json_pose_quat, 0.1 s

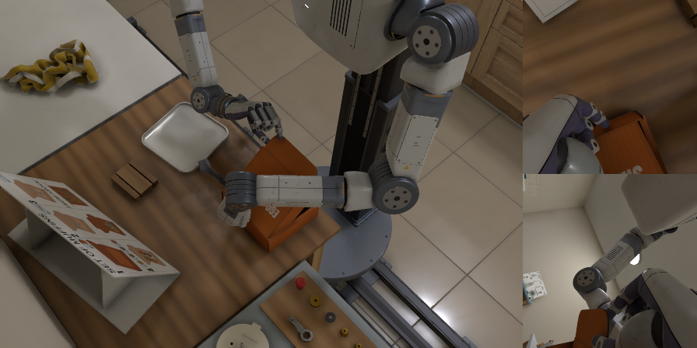R 249 -23 957, 16 95 -28, -54 32 78, 10, tips 16 29 125, 15 64 126, 6 44 74, -10 40 66, -21 40 59. L 386 10 865, -68 -34 -65, -69 1 72, 52, tips 15 -1 124, 15 -93 126, 7 -44 75, -9 -40 66, -21 -39 60. Base. Camera 830 613 2164, -34 -41 -85, -76 65 0
{"right": {"position": [0.249, -0.023, 0.957], "rotation": [0.233, -0.180, 0.779, 0.553], "gripper": 0.010, "thumb": [0.016, 0.029, 0.125], "index": [0.015, 0.064, 0.126], "middle": [0.006, 0.044, 0.074], "ring": [-0.010, 0.040, 0.066], "little": [-0.021, 0.040, 0.059]}, "left": {"position": [0.386, 0.010, 0.865], "rotation": [0.386, 0.687, -0.595, -0.159], "gripper": 0.052, "thumb": [0.015, -0.001, 0.124], "index": [0.015, -0.093, 0.126], "middle": [0.007, -0.044, 0.075], "ring": [-0.009, -0.040, 0.066], "little": [-0.021, -0.039, 0.060]}, "base": [0.000, 0.000, 0.000]}

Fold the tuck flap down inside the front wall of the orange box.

{"right": {"position": [0.245, -0.023, 0.948], "rotation": [0.320, -0.263, 0.749, 0.517], "gripper": 0.009, "thumb": [0.015, 0.030, 0.125], "index": [0.015, 0.063, 0.126], "ring": [-0.010, 0.041, 0.066], "little": [-0.021, 0.040, 0.058]}, "left": {"gripper": 0.053, "ring": [-0.010, -0.041, 0.065]}}
